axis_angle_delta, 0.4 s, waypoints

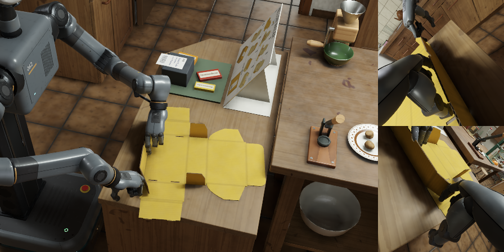R 512 -264 836, 1 -1 -100, 79 61 0, 43, tips 17 5 120, 27 86 121, 6 44 75, -13 40 67. L 529 -8 819, 8 -1 -100, -8 100 -1, 47, tips 17 -4 122, 27 -89 124, 6 -44 75, -13 -40 67. Base. Camera 861 -1195 2179, -12 69 -72, 98 21 4

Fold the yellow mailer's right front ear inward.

right position: 2.8 3.8 1.5; rotation: -0.01 -0.01 -1.00 16.8; gripper: 4.4; thumb: 0.0 0.0 0.0; index: 0.0 0.0 0.0; middle: 0.0 0.0 0.0; ring: 0.0 0.0 0.0
left position: 0.0 0.1 -0.8; rotation: 0.05 1.00 0.08 0.4; gripper: 4.5; thumb: 0.2 -0.1 0.0; index: 0.0 0.1 0.0; middle: 0.0 0.0 0.0; ring: 0.0 0.0 0.0
base: 0.0 0.0 0.0
